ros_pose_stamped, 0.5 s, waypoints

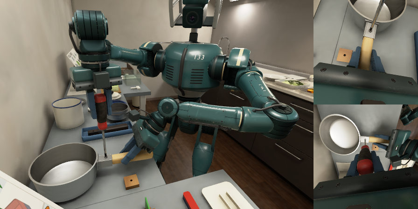R 562 -72 1074, 0 2 -100, -88 47 1, 29. L 519 -35 908, 48 -47 -74, -70 -72 0, 27. Base. Camera 859 244 1280, -82 -41 -40, -47 88 3
right_pose: {position: {x: 0.5620, y: -0.0721, z: 1.0738}, orientation: {x: -0.517, y: 0.856, z: 0.007, w: 0.006}}
right_gripper: {position: 0.0292}
left_pose: {position: {x: 0.5192, y: -0.0353, z: 0.9079}, orientation: {x: 0.865, y: -0.351, z: 0.333, w: 0.135}}
left_gripper: {position: 0.0273}
base: {forward: 0.0000, left: 0.0000, turn_left: 0.000}

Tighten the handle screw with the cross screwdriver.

right_pose: {position: {x: 0.5623, y: -0.0724, z: 1.0734}, orientation: {x: -0.518, y: 0.856, z: 0.007, w: 0.005}}
right_gripper: {position: 0.0012}
left_pose: {position: {x: 0.5195, y: -0.0358, z: 0.9072}, orientation: {x: 0.865, y: -0.350, z: 0.334, w: 0.135}}
left_gripper: {position: 0.0463}
